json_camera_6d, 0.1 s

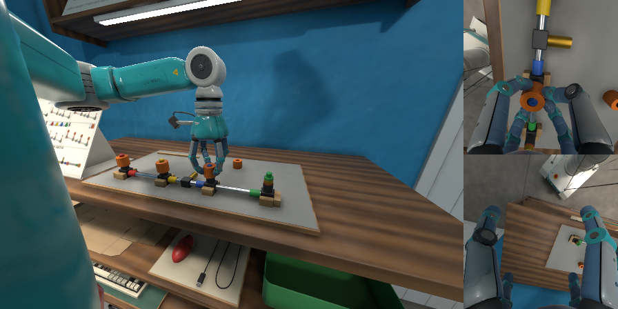R 264 -160 76, 0 95 32, -68 -24 69, 126, tips 0 -73 123, 72 0 123, 0 72 123, -72 0 123. L -51 31 384, -1 94 33, -56 -28 78, 21, tips 0 11 120, 24 0 124, 0 -24 124, -11 0 119. Base. Head 47 19. Camera 234, 0 -95 -33
{"right": {"position": [0.264, -0.160, 0.076], "rotation": [-0.731, 0.221, -0.646, -0.683, -0.238, 0.691], "gripper": 0.126, "thumb": [0.000, -0.073, 0.123], "index": [0.072, 0.000, 0.123], "middle": [0.000, 0.072, 0.123], "ring": [-0.072, 0.000, 0.123]}, "left": {"position": [-0.051, 0.031, 0.384], "rotation": [-0.828, 0.180, -0.531, -0.560, -0.282, 0.779], "gripper": 0.021, "thumb": [0.000, 0.011, 0.120], "index": [0.024, 0.000, 0.124], "middle": [0.000, -0.024, 0.124], "ring": [-0.011, 0.000, 0.119]}, "base": [0.000, 0.000, 0.000], "head": [0.820, 0.331]}

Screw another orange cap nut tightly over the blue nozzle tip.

{"right": {"position": [0.263, -0.160, 0.075], "rotation": [-0.731, 0.222, -0.645, -0.683, -0.239, 0.691], "gripper": 0.126, "thumb": [0.000, -0.073, 0.123], "index": [0.072, 0.000, 0.123], "middle": [0.000, 0.072, 0.123], "ring": [-0.072, 0.000, 0.123]}, "left": {"position": [-0.051, 0.032, 0.382], "rotation": [-0.985, 0.051, -0.168, -0.175, -0.325, 0.929], "gripper": 0.007, "thumb": [0.001, 0.001, 0.114], "index": [-0.010, -0.008, 0.103], "middle": [0.002, 0.015, 0.096], "ring": [0.002, -0.009, 0.111]}, "base": [0.000, 0.000, 0.000], "head": [0.820, 0.332]}
